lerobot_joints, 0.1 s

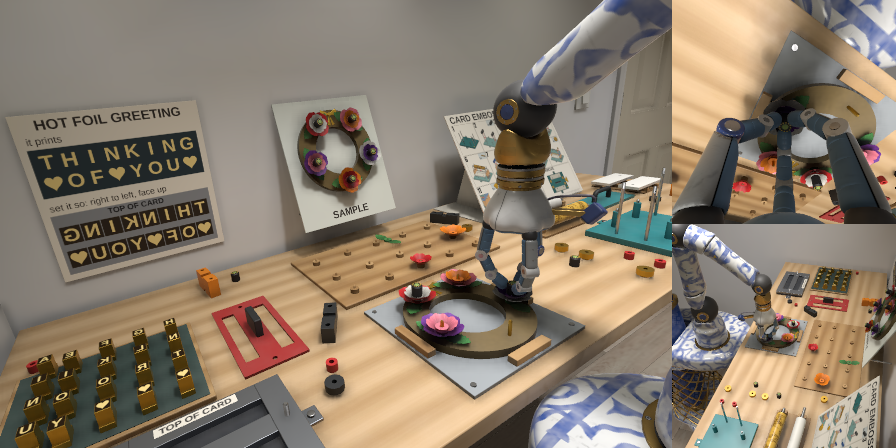R joints -19 -8 -19 136 -3 52 -87, 326 -8 53, -1 0 -100, 2 100 0, 11, tips 0 -12 145, 12 7 145, -13 8 145. Torso joints 427. Base. Camera 6 460 344, 83 -45 -32, -50 -86 -9
{"j1.pos": -18.7, "j2.pos": -8.0, "j3.pos": -18.9, "j4.pos": 135.8, "j5.pos": -3.4, "j6.pos": 52.2, "j7.pos": -86.7, "grip.pos": 8, "thumb_x.pos": 0.0, "thumb_y.pos": -11.7, "thumb_z.pos": 145.1, "index_x.pos": 12.1, "index_y.pos": 6.6, "index_z.pos": 145.2, "middle_x.pos": -12.5, "middle_y.pos": 7.8, "middle_z.pos": 145.1, "t1.pos": 427.4, "forward.pos": 0.0, "left.pos": 0.0, "turn_left.pos": 0.0}

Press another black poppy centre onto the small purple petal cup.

{"j1.pos": -18.7, "j2.pos": -7.9, "j3.pos": -18.8, "j4.pos": 135.9, "j5.pos": -3.4, "j6.pos": 52.2, "j7.pos": -86.6, "grip.pos": 9, "thumb_x.pos": 0.0, "thumb_y.pos": -13.5, "thumb_z.pos": 145.4, "index_x.pos": 13.5, "index_y.pos": 7.6, "index_z.pos": 145.5, "middle_x.pos": -14.1, "middle_y.pos": 8.9, "middle_z.pos": 145.3, "t1.pos": 427.5, "forward.pos": 0.0, "left.pos": 0.0, "turn_left.pos": 0.0}
